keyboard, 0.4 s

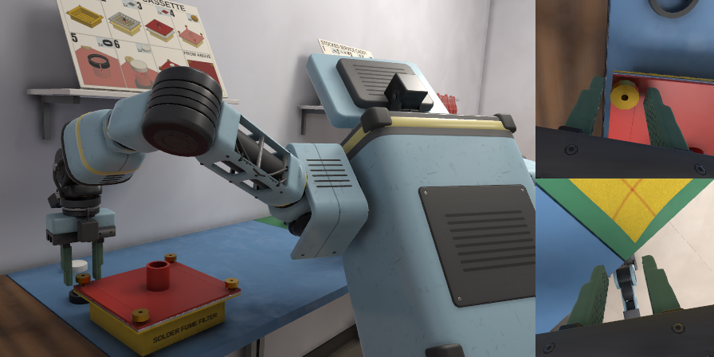R 400 320 1271, 1 100 0, 97 -1 26, 35. L -337 319 795, 0 100 0, 76 0 65, 41. Base. Camera 410, 1 15 99, 100 -4 0

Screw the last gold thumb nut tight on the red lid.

L> w1 q27
